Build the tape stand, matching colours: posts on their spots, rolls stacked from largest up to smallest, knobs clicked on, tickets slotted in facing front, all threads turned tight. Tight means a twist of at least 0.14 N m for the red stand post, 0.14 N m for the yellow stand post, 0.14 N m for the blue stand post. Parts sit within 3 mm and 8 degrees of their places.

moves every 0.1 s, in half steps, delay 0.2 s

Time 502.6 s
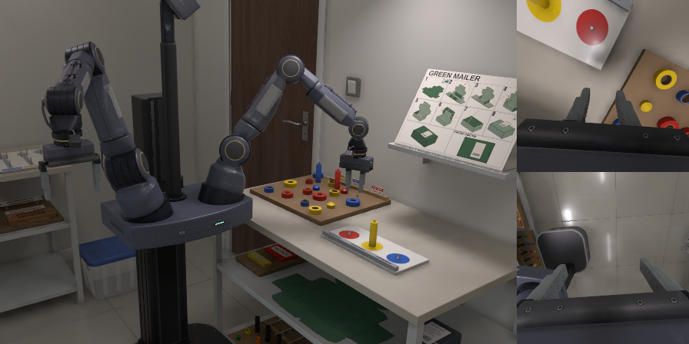C517 R385615555500600500419500442110e374540631 L588659696500600500412500548038e527552707

L490502616500394500500
L493502613500396500500
L495504613500394500500
L496504616502394501500
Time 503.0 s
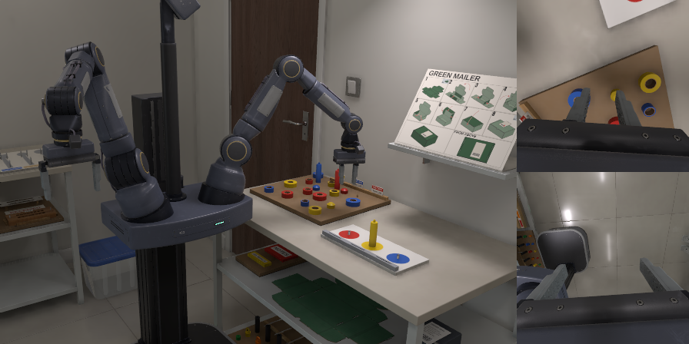C517 R385615555500600500419500442110e374540631 L586660719500600500403500475038e526552710

L496504616502394501500
L499502615500396500500
L501504613500396500500
L503504614500396500500
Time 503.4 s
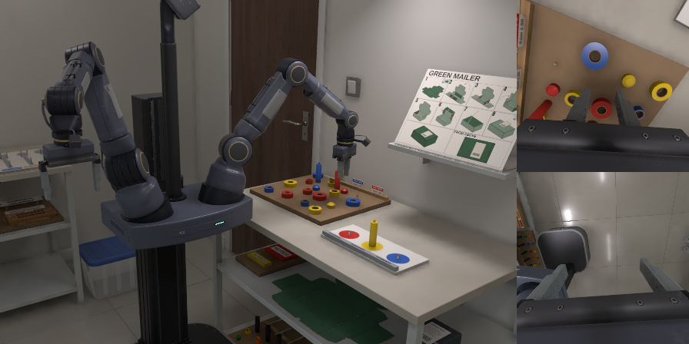C517 R385615555500600500419500442110e374540631 L585661743500600500447500415038e530556713

L504504616502398501500
L504504616502404499500
L503504606502428499500
L503502587501460498500
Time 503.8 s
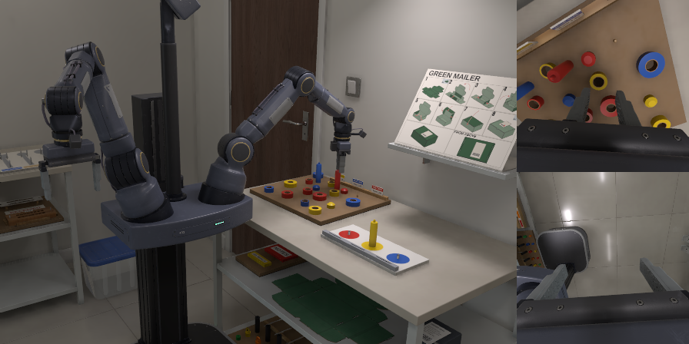C517 R385615555500600500419500442110e374540631 L587662766500600499518499402038e538565719

L501500551500486500500
L500500521
hold
hold
